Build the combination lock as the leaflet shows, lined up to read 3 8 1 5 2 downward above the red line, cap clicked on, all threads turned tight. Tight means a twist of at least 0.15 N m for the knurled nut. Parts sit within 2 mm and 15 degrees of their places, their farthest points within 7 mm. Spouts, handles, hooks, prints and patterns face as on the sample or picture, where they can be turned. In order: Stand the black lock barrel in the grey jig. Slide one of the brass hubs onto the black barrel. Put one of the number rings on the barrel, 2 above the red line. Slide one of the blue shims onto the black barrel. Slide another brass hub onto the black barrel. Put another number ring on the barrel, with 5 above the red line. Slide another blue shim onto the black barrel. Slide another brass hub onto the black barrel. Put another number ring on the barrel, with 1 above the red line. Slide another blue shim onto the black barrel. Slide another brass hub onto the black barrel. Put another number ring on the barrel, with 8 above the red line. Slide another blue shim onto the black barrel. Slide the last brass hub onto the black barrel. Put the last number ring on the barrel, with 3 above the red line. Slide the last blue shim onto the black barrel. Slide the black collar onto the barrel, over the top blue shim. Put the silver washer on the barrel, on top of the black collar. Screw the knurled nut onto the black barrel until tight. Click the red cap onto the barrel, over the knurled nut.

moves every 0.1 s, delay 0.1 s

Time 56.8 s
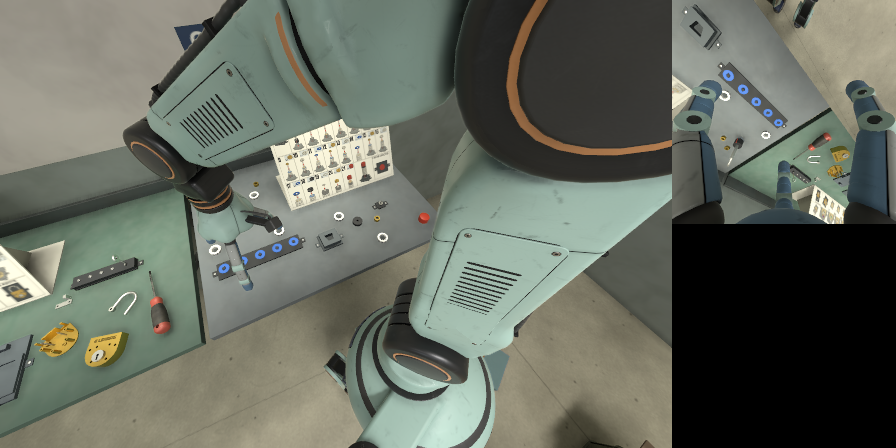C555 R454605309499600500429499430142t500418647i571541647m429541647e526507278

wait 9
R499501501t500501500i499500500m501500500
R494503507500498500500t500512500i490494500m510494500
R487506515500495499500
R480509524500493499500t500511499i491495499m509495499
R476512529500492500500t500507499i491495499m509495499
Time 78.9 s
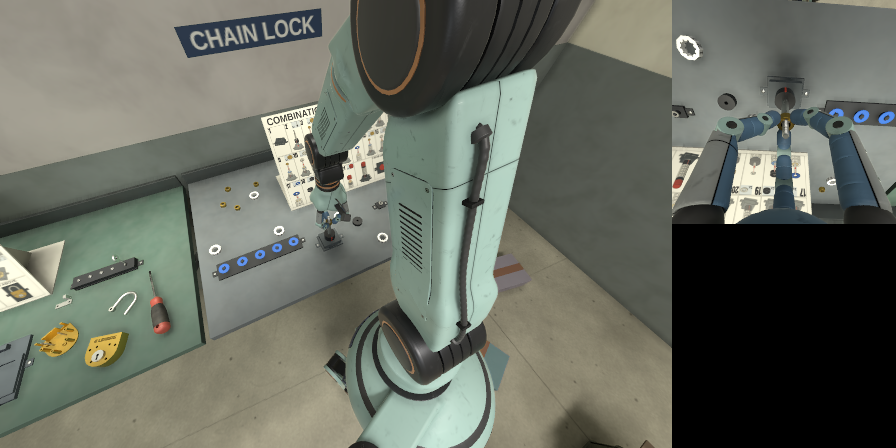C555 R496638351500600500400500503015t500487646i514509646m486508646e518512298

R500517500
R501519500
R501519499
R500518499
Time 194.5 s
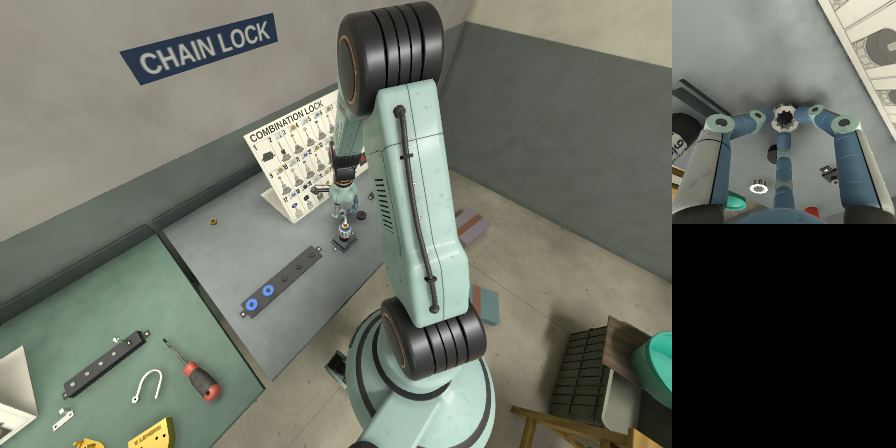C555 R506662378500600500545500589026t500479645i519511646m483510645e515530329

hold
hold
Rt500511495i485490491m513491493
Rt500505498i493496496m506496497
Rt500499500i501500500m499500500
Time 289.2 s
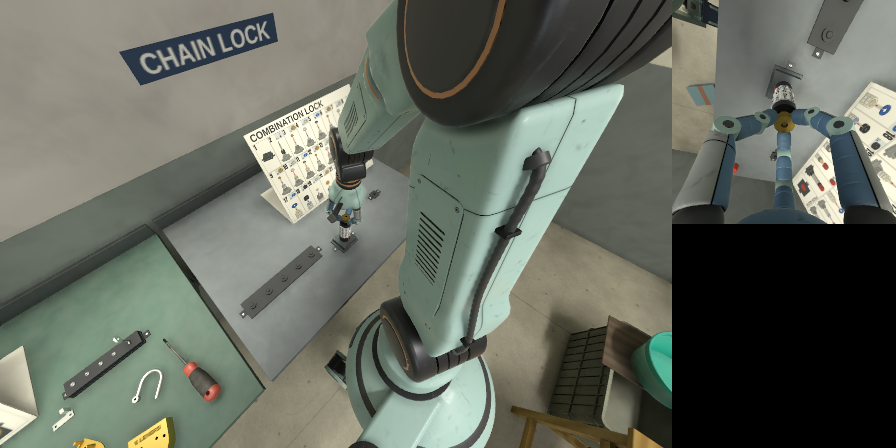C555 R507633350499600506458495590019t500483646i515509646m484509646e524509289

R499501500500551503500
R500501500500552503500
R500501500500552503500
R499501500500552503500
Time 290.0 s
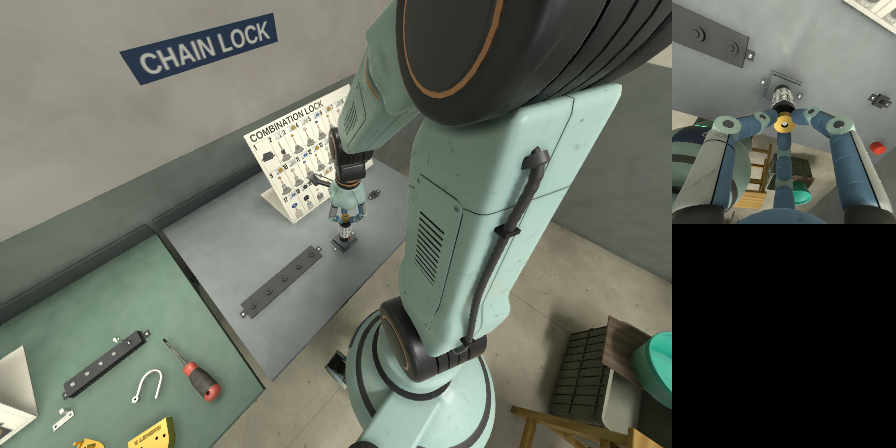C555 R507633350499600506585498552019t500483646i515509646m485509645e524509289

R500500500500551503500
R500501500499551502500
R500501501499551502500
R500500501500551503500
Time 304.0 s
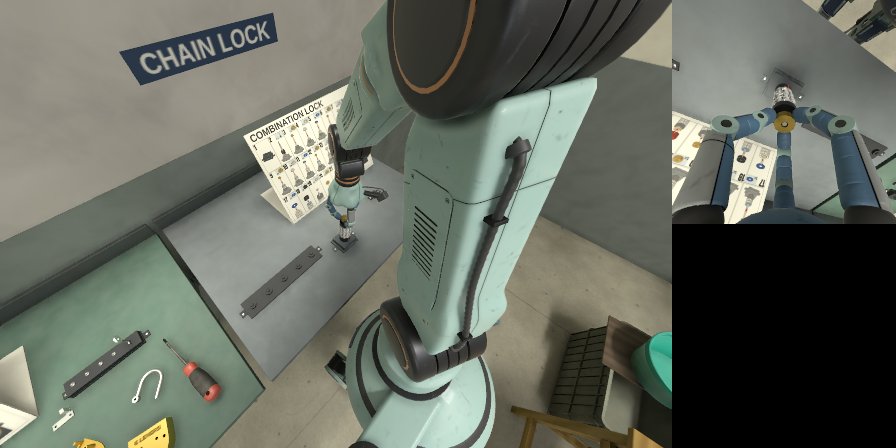C555 R507634350500600500421500439022t500481646i517510646m485509646e523509292

R500500500501551500500t500509496i488494494m511493494
R500500500501551500500
R500499500500552500500
R500499500500551500500m511494495
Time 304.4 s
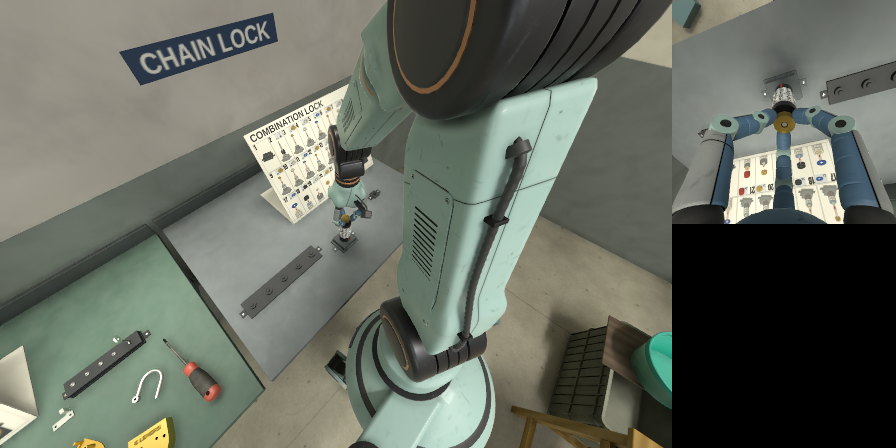C555 R507634350500600500403500523020t500482646i517510646m485508646e523509292

R500499500500551500500
R500499500500552500500
R500500500500553500500
R500499500500552500500
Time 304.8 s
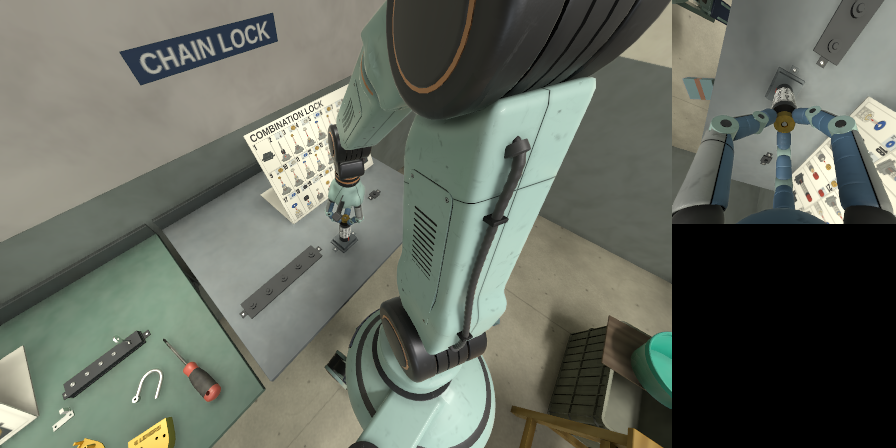C555 R507634350500600500447500584020t500482646i517510646m485508646e523510293

R500499500500552500500
R500500500501552500500
R500499500501551500500
R500499499500552500500
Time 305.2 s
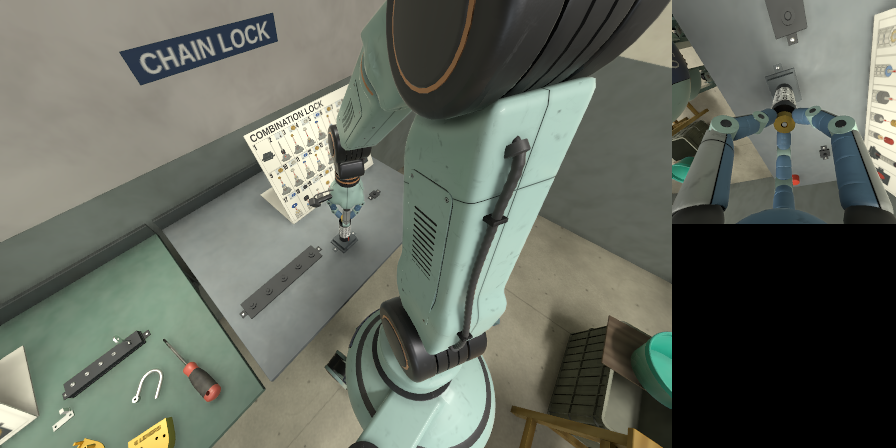C555 R507634350500600501522499598020t500482646i517510646m485508646e523509292

R500499500500552500500
R500499500500552500500
R500499500500552500500
R500499500501552500500
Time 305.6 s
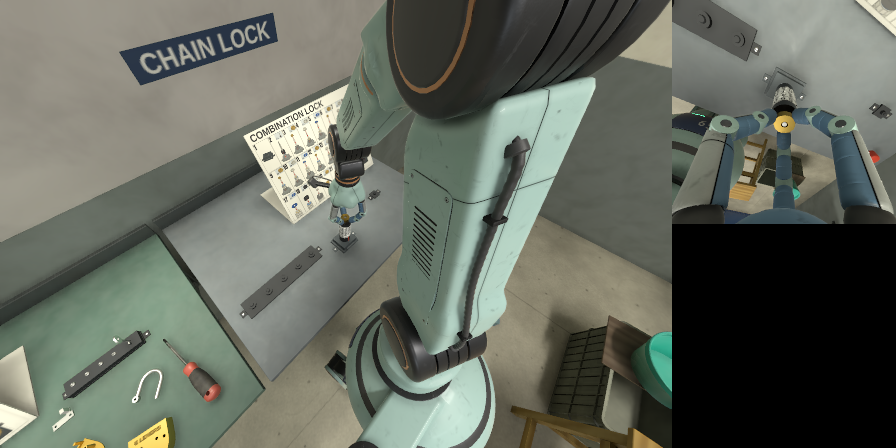C555 R507634350500600500584500554020t500482646i517510646m485508646e523510292

R500499500501552500500
R500499499500552500500
R500499500500552500500
R500499500500552500500
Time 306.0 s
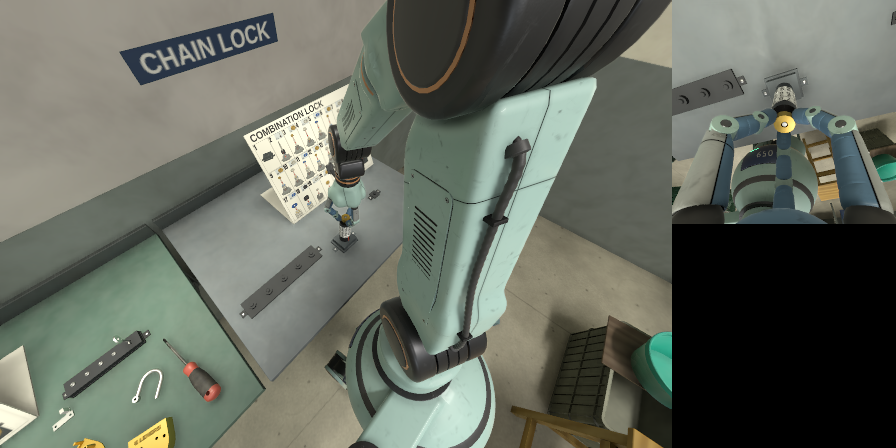C555 R507634350500600500598500478020t500482646i517510646m485508646e523510292

R500499500500552500500
R500499500500551500500
R500499500501543500500
R500499500501533499500
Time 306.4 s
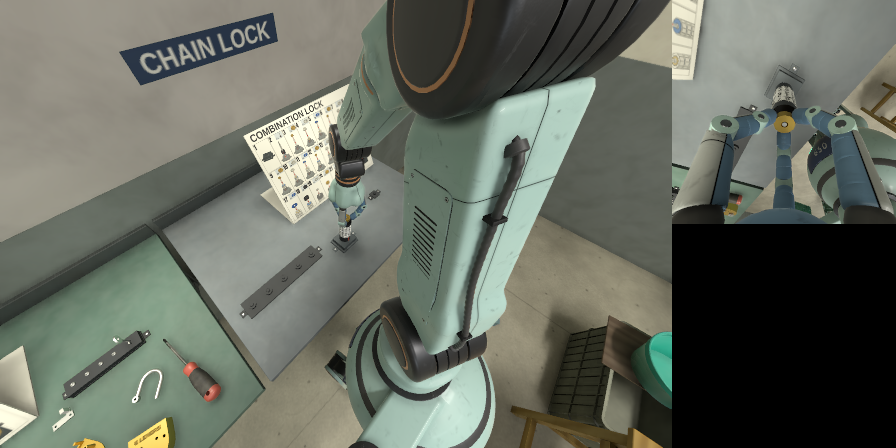C555 R507634350499600500558501418020t500482646i517510646m485508646e523509292

R500499499500519500500
hold
Ri489493494m511495494
hold
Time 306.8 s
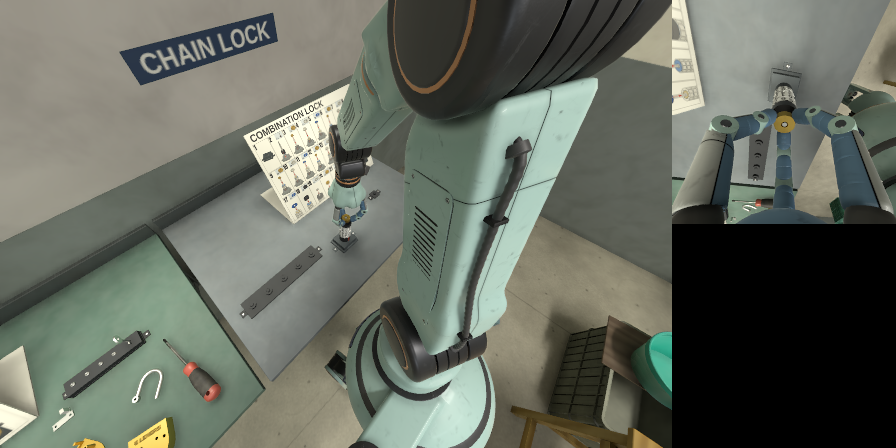C555 R507634350499600500544501410020t500482646i517509646m485509646e523509292

hold
hold
hold
R500498500
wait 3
R500499500500498499500t500504498i494496497m506497497
R500499500500493499500t500501500i499500500m501500500
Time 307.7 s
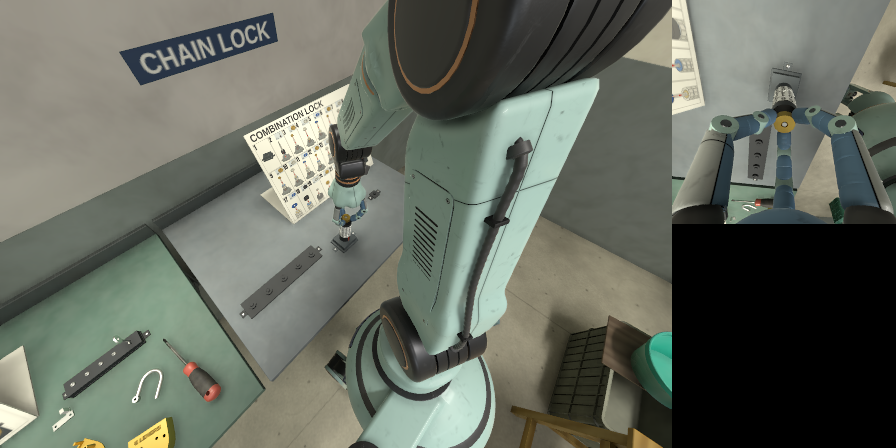C555 R507634350500600500544501410020t500482646i517509646m485509646e523509292

R500499500500484500500t500498500i502501500m498501500
R500499500499473500500t500497500i502501500m497501500
R501500500499459500500
R500501500500447500500m499501500
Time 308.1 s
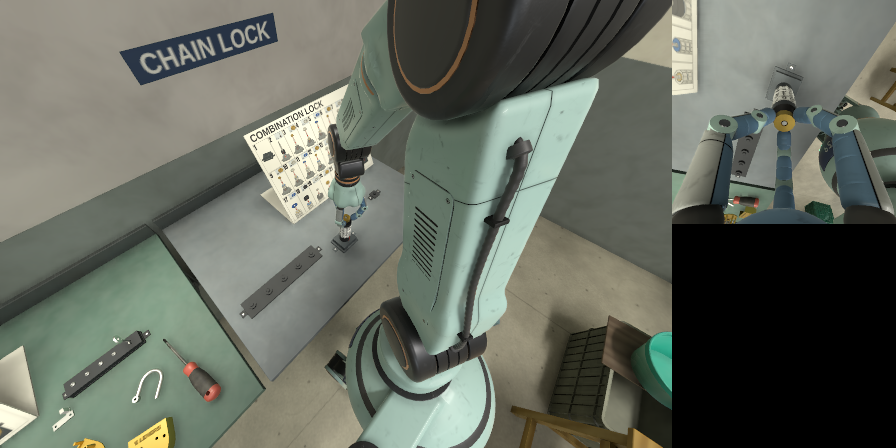C555 R507633350500600500564500423024t500480646i519510646m484509646e523509292

R500500500500443501500t500499500m498502500
R500500500499441500500t500499500m498502500
R500500500499441500500t500499500i501501500
R500500500500442501500
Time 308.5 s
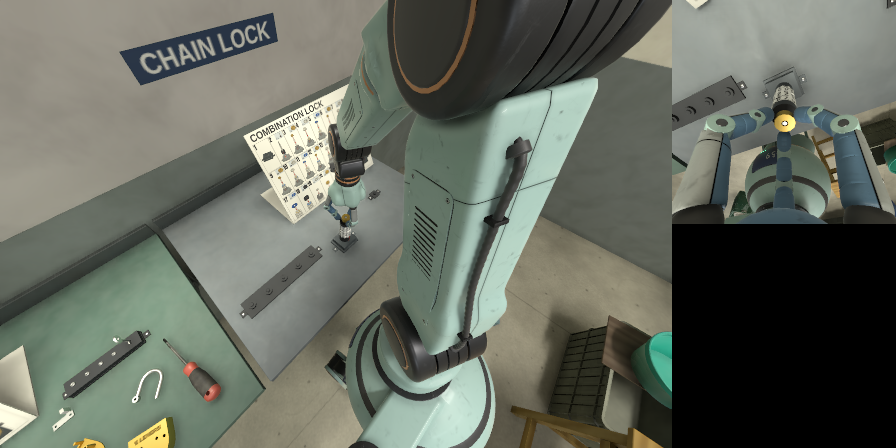C555 R507634350500600500600500496028t500478646i519511646m481511646e523509292

R501500500500442501500t500499500m499500500
R500500500500441500500
R500500500499441500500
R500500500499441500500
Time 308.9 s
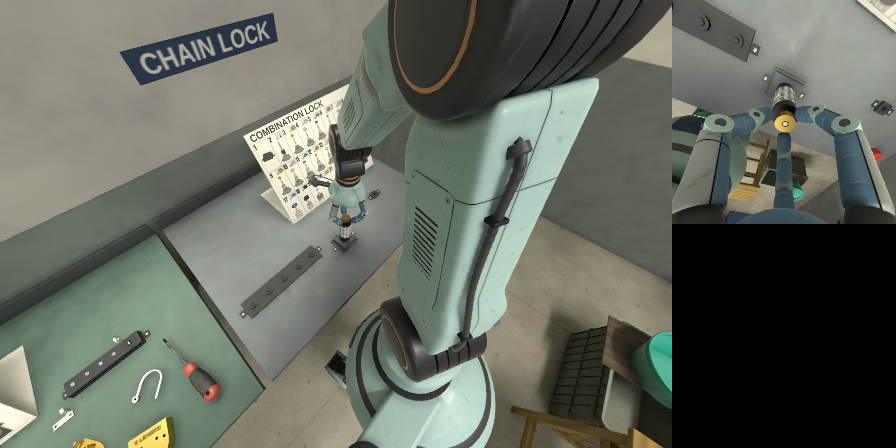C555 R507634350500600500558500582030t500477646i520512646m480512646e523509292

R500500500500441500500
R500500500500442500500
R500500500499441500500
R500500500499441500500
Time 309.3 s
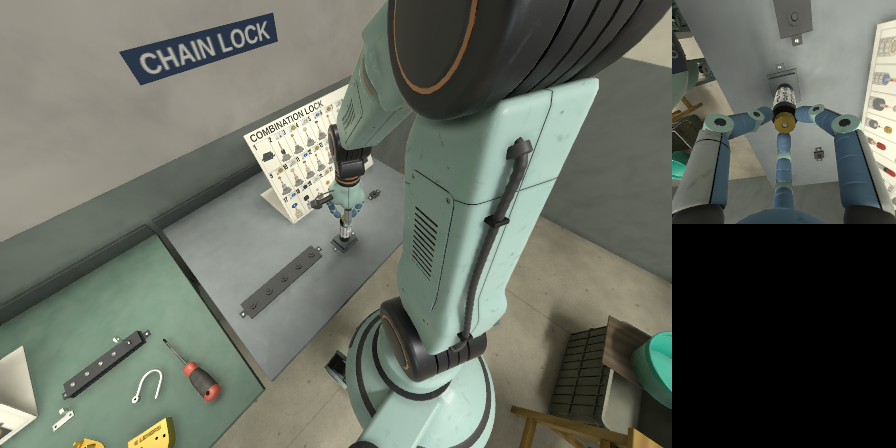C555 R507634350500600500484500599030t500477646i520512646m480511646e523509292

R500500500500441500500
R500500500500441500500
R500500500499441500500
R500500500499440500500
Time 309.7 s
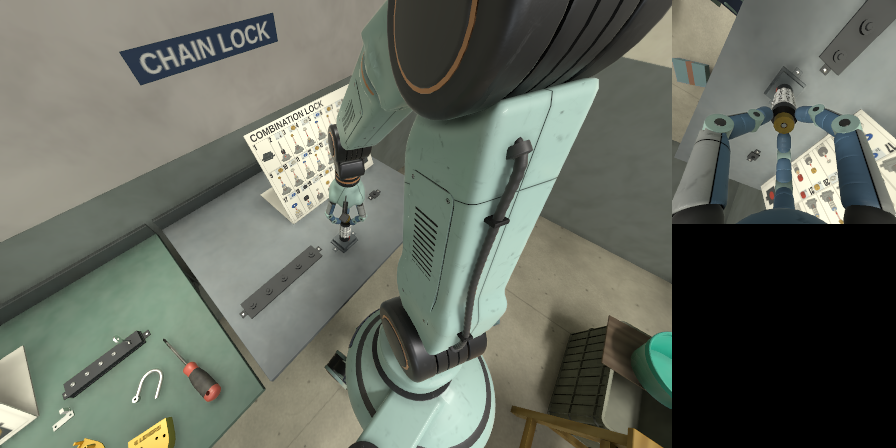C555 R507634350500600500414500550030t500477646i520512646m480511646e523509292

R500500500500442500500
R500500500500442500500
R500500500499441500500
R500500500499442500500
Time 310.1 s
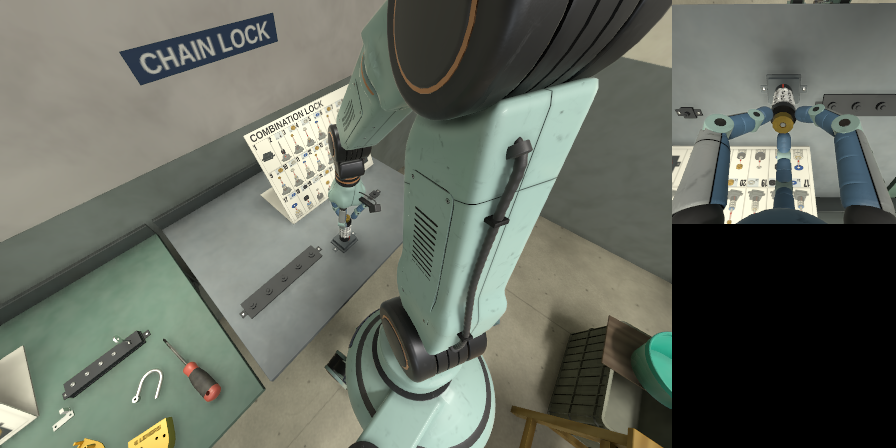C555 R507634350500600500411500454030t500477646i520512646m480511646e523509292

R500500500500441501500
R500500500500443501500
R500500500500451500500
R500500500500463500500
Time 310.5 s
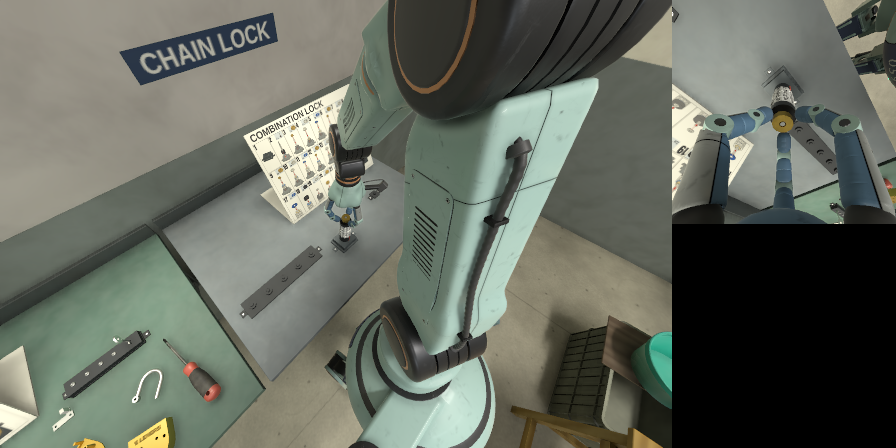C555 R507634350500600500468500405030t500477646i520512646m480511646e523509292

R500500500500479500500
hold
hold
hold
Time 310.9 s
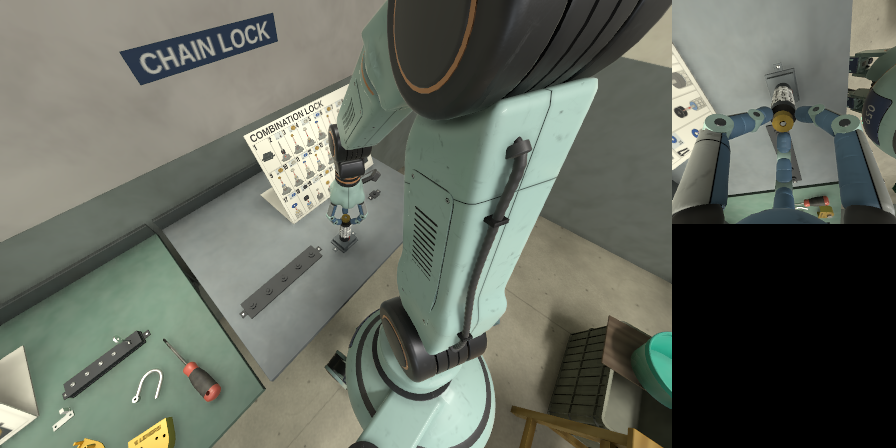C555 R507634350500600500504500400030t500477646i520512646m480511646e523509292

hold
hold
R500501500
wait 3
R500500500500509500500t500504500i497498500m504498500
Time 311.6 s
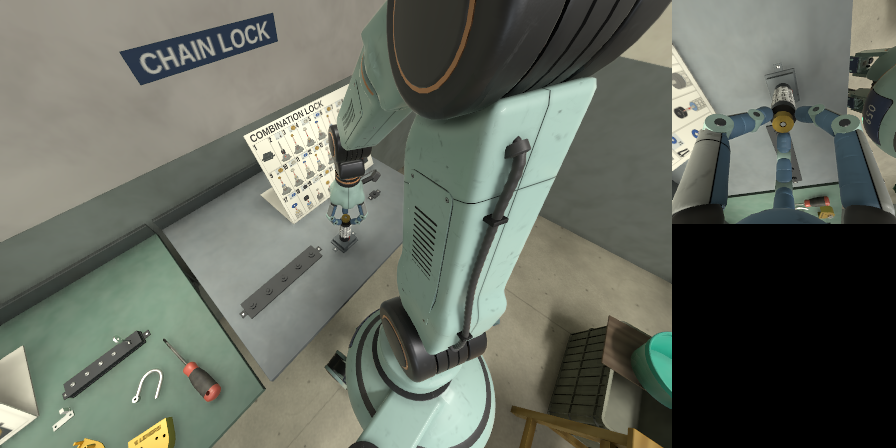C555 R507634350500600500503500400030t500477646i520512646m480511646e523509292

R500500500500520500500
R500500500500533500500i497498500m504498500
R500500500500545500500t500504500i496498500m504498500
R500500500500551500500t500499500
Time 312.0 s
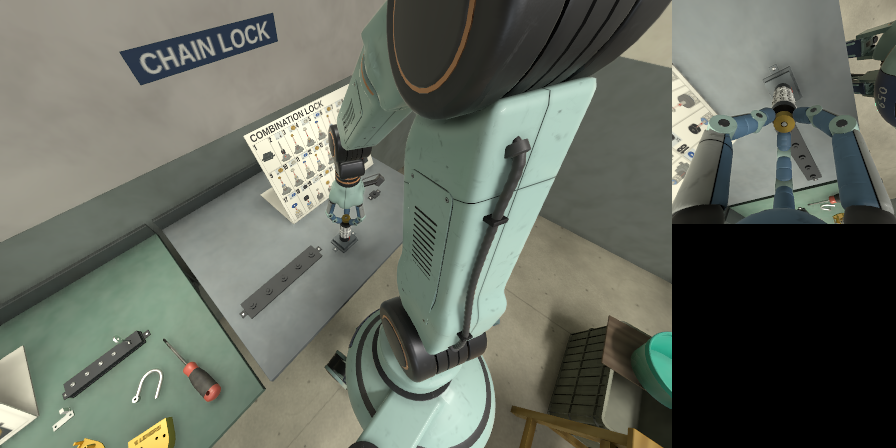C555 R507634350500600500466500406023t500480646i518510646m484510646e523510292

R500500500500551500500t500502499i497498498m503498498
R500500500500551499500t500506497i492496496m508495495
R500500500500551499500t500510495i489495494m511493493
R500500500501552500500t500509496
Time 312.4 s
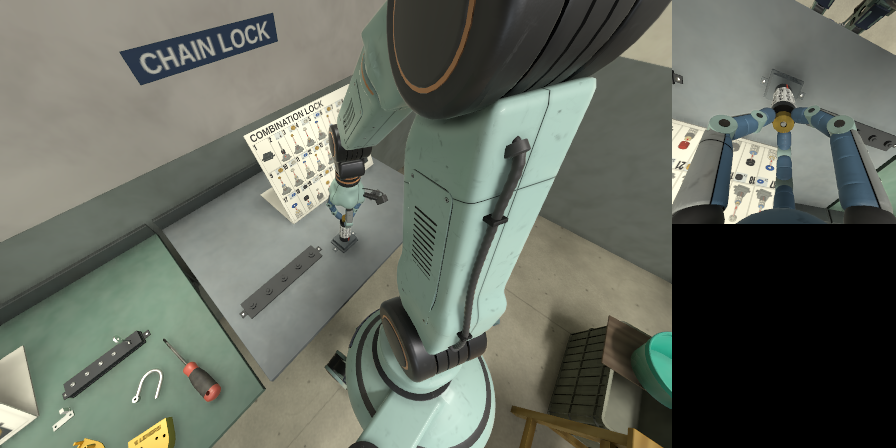C555 R507634350500600500414500448021t500480646i516509646m485509646e523510293

R500500500501552500500m510493495
R500499500500552500500i490495495
R500499500500551500500
R500500500500552500500
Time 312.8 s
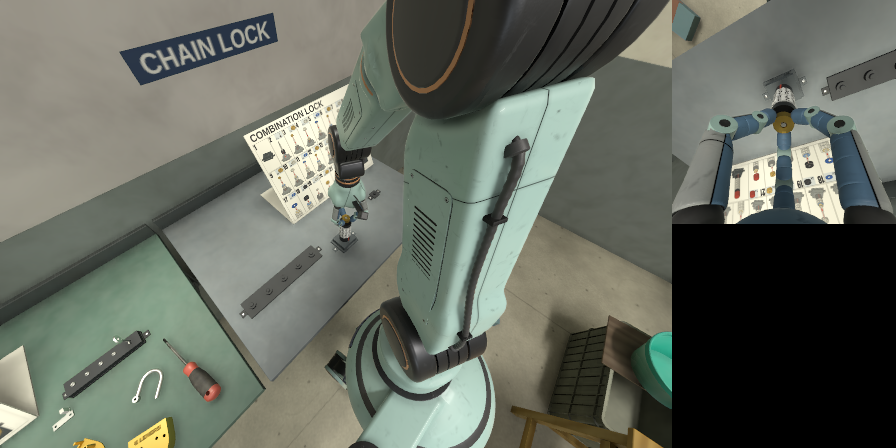C555 R507634350500600500403500524020t500481646i516509645m485509646e523510293

R500500500500552500500
R500499500500552500500
R500499500500551500500
R500499500501551500500
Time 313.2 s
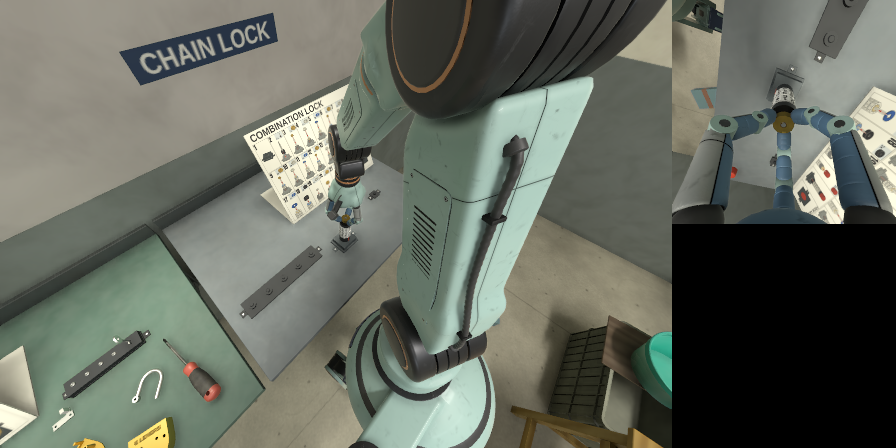C555 R507634350500600500457500591020t500481646i516509645m485509646e523510293

R500499499501551500500
R500499499500552500500
R500499500500551500500
R500500500500552500500
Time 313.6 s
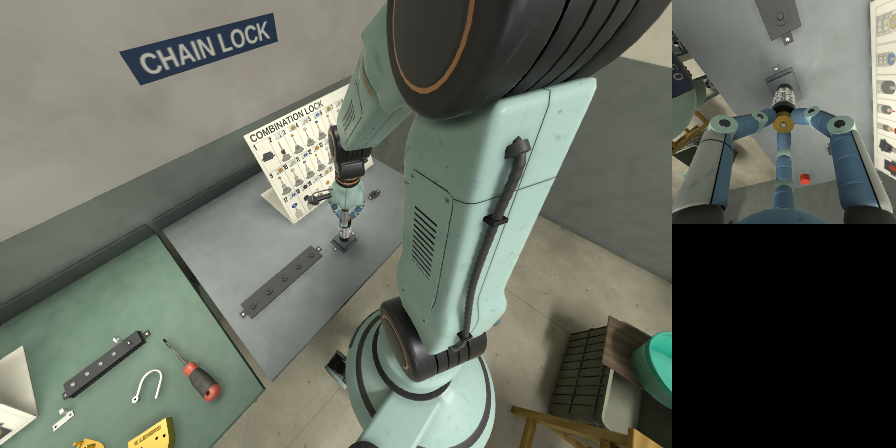C555 R507634350500600500533500595020t500481646i516509645m485509646e523510293

R500499500500552500500
R500499500500553500500
R500499500500553499500
R500499500500551499500
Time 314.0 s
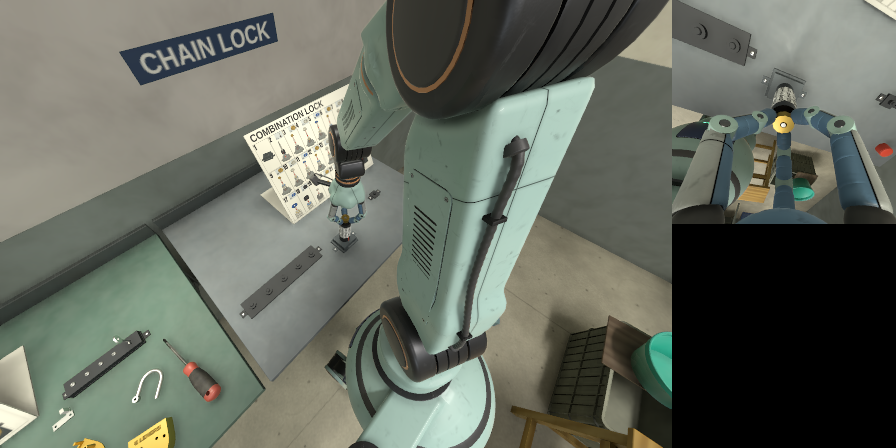C555 R507634350500600500586500552020t500481646i516509645m485509646e523510293

R500499500501552500500
R500499500501551500500
R500499499500551500500
R500499500500551500500
